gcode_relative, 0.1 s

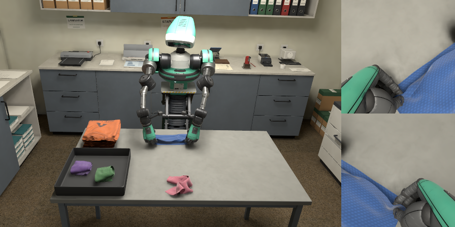R 608 -178 26, -58 22 -78, 81 16 -56, 0, tips 15 48 121, 21 58 126, 4 55 125, -13 51 122, -27 53 109. L 603 28 27, -56 -25 -79, -83 14 55, 0, tips 14 -45 122, 16 -58 126, 4 -53 124, -13 -49 122, -28 -50 109. Base. Camera 2239 -150 1012, -90 4 -44, 3 100 3

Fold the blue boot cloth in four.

G4 P0
